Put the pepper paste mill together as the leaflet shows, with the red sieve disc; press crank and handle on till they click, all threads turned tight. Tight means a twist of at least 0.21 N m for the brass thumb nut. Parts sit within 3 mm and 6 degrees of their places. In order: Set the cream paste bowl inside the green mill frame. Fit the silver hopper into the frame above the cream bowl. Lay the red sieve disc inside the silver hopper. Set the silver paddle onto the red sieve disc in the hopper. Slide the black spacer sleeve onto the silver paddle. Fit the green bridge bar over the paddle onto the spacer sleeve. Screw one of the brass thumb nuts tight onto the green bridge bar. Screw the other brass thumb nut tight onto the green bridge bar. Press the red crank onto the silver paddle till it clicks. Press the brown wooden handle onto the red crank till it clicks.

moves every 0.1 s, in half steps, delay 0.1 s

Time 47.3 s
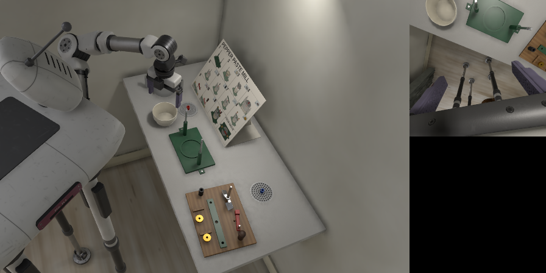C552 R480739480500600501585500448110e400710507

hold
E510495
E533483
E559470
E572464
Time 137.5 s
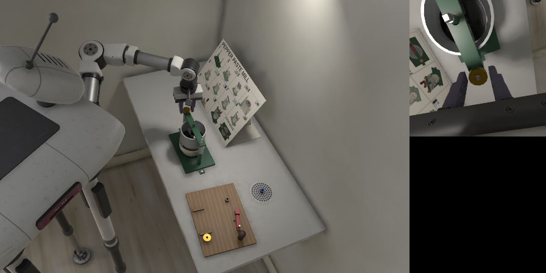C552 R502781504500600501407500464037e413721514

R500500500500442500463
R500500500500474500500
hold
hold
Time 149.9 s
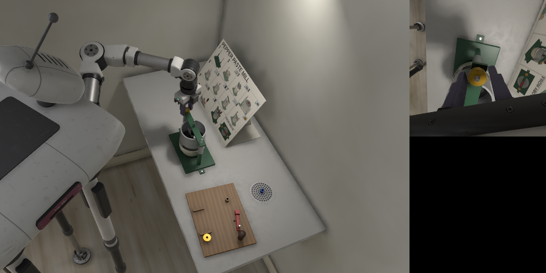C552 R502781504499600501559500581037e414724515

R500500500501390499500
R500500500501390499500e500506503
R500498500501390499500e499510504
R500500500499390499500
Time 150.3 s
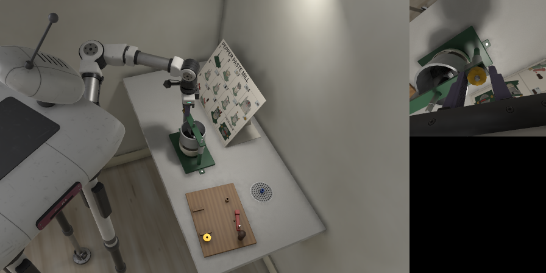C552 R502781504500600501480499598037e413722514

R500500500500388500500e500502500
R500500500500388500500
R500502500501390499500e500498500
R500500500501398499500e500508503
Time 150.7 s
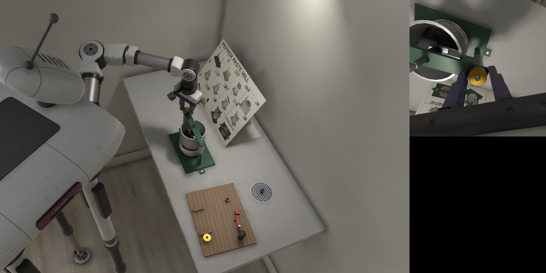C552 R502781504500600501414499551037e413722514

R500500500500414500500
R500500500500442500463
R501498499500474500500
R500500500
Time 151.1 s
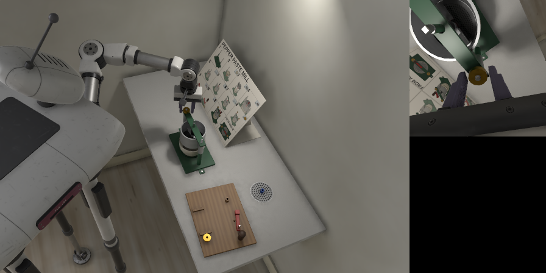C552 R502781504500600501400500499037e413721514

R500500500500500500500
hold
R500500500
hold
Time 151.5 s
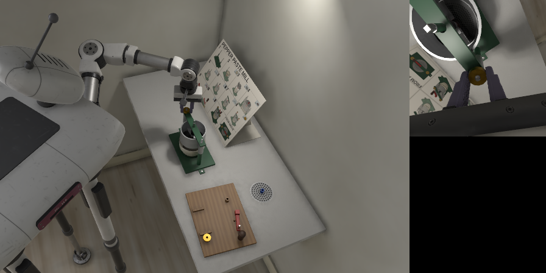C552 R502781504499600501400499498027e413721514

hold
R500500500500518500500
R500500500500548500500
R500500500500578500500
R500500500500600500500e503536511
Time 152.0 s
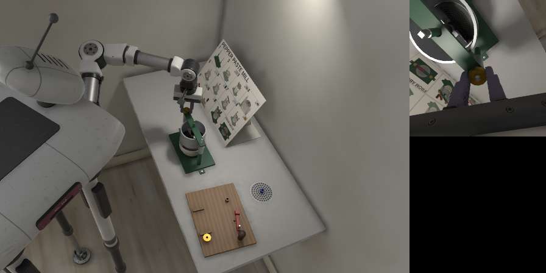C552 R502781504500600501401499514027e413722514

R500500500499612501500
R500500500499616501500
R500502500499618501500
R500502500499618501500
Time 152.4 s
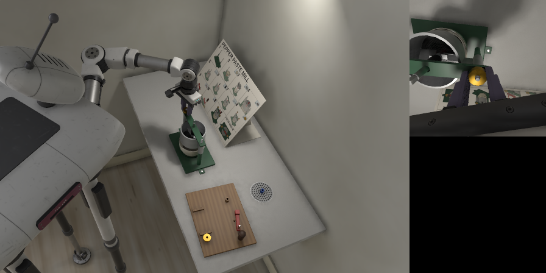C552 R502781504500600501442499581027e414730516

R500502500499616501500
R499502501499616501500
R499502501499618501500
R499502501499618501500e500498500
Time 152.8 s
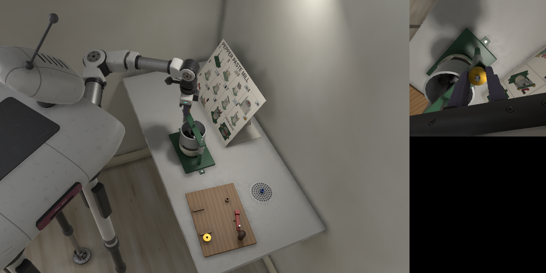C552 R502781504500600501526499597027e415736518

R499502501500616503500
R499502501500616503500
R499502501500618503500e503500500
R499502501499618501500e499480496
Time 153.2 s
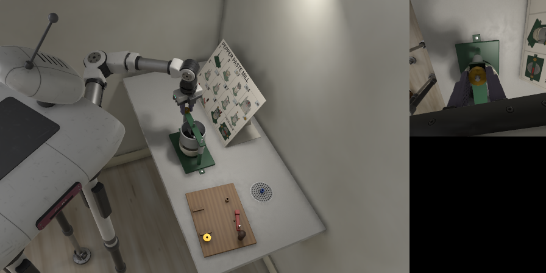C552 R502781504500600501591499541027e415737518

R499502501500608503500
R499502501500590503500
R499502501500562503500
R500502503500530503500
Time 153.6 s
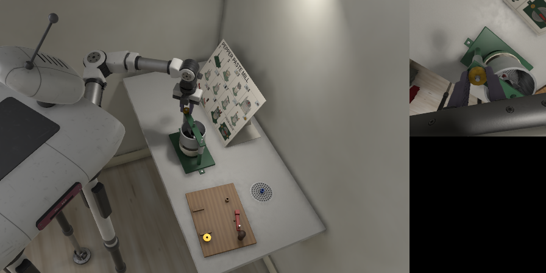C552 R502781504500600501593500464027e415737518

hold
hold
R499502501501512501500
R499502501501526501500
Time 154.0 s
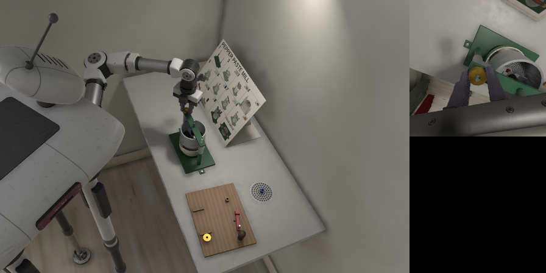C552 R502781504500600501587500451027e415738518

R500502503501530501500e500484497
R501502501501530501500e496474496
R500502503501530501500
R500502503501530501500
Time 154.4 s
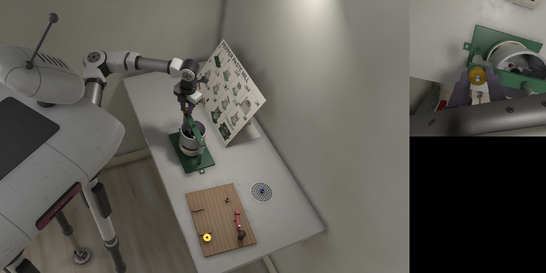C552 R502781504500600501575500434027e415735518

R500502503501520501500
hold
hold
R501502501501510501500
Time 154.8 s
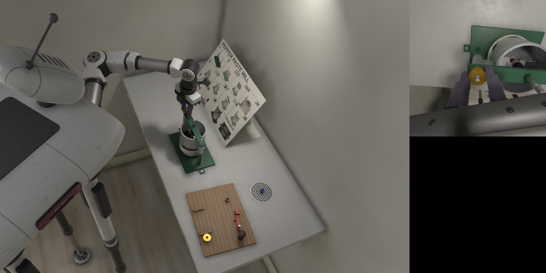C552 R502781504500600501565500424027e415736518

R501502501501518501500
hold
R500502503500506500500
hold
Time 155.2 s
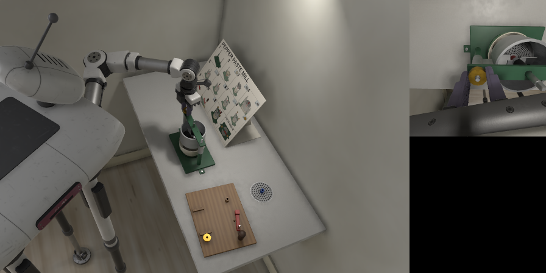C552 R502781504500600501559501420027e415736518

hold
R500500500500500500500
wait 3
R500500500500500500515
hold
hold
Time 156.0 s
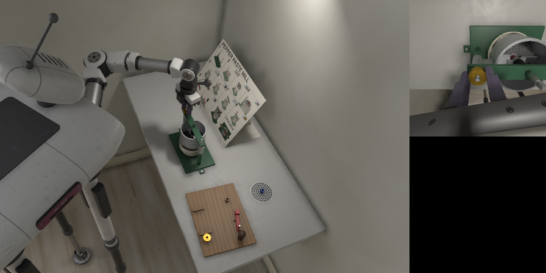C552 R502781504500600501559501419027e415736518

hold
hold
hold
R500486500
R501466499
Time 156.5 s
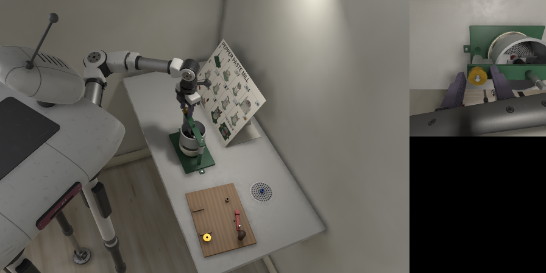C552 R502781504500600501559501419042e415736518

R503440486500496500500e503438486
R507424465500490500500e510418479
R514446425500478500500e525440483
R521484392500466500500e547476492
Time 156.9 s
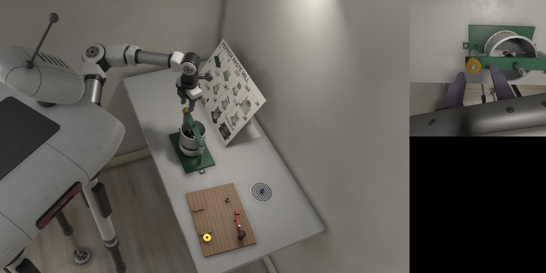C552 R503770500500600501562501421042e416725515

R524508378500462500500e558484492
R523518375500462500500
R525524377500462500500e573484485
R525526377499460499500e585506487
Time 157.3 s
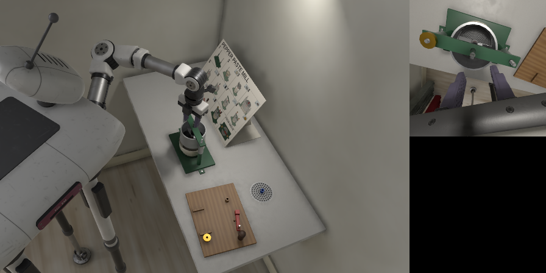C552 R508769475500600501580501440042e427719513

R523530378499460499500e593516484
R523534378500460500500e601522479
R524538381500462500500
R524542381499462499500e597500455
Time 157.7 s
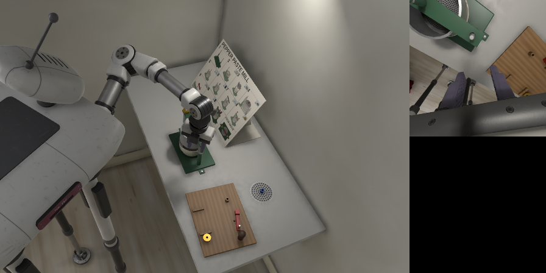C552 R513776449500600501594501467042e448721509

R524546384499460499500e601524453
R522550385499460499503e601528445
R524552386499460499500e594516435
R524554386499460499500e588506424
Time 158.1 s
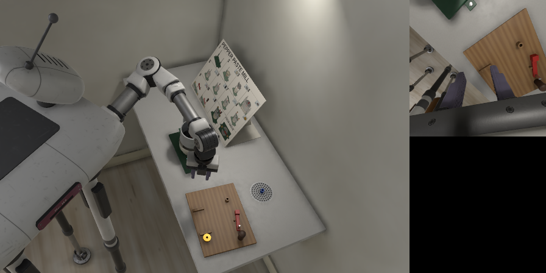C552 R518786423499600501600501495042e470724498

R522556388499462499500e582508418
R522556391500462500500e578514411
R521554395499462499500e569520411
R520552405500466497500
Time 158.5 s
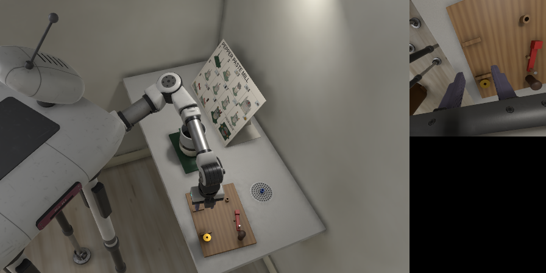C552 R523798398499600501597501524045e489727479

R513546432499474499500
R511538460499482499500
R507524482499488499500
R503512491
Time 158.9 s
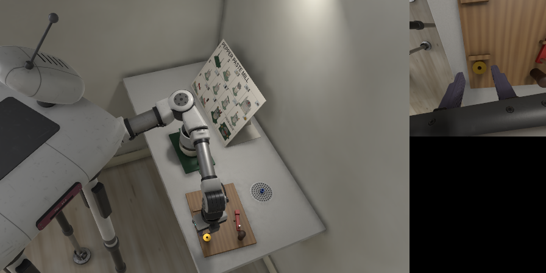C552 R526808383500600501590500543045e498731465

hold
hold
hold
hold
R503516500
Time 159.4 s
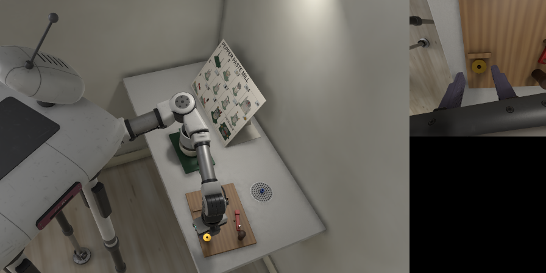C552 R526810382500600500589500545045e499732464

R506534497500498500500
R506544497
R504546499
R500534500
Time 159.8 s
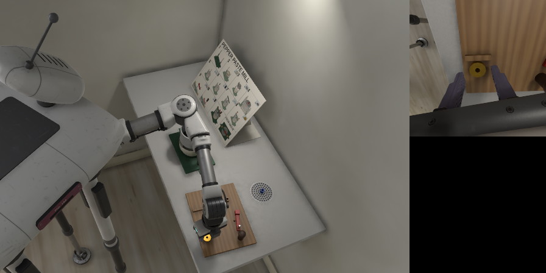C552 R527816381500600500589500546045e500735464

R500516500
hold
R500502500
R500500500500500500460
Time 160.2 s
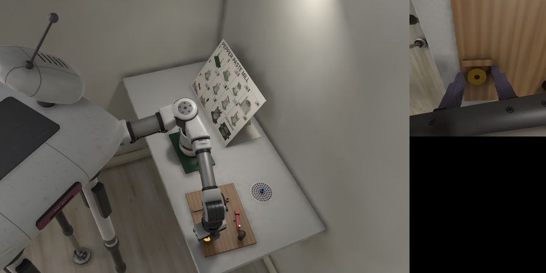C552 R528821381500600500589500546045e501738463

R500500500500500500460
R500500500500500500460
hold
hold
R500500500500500500469
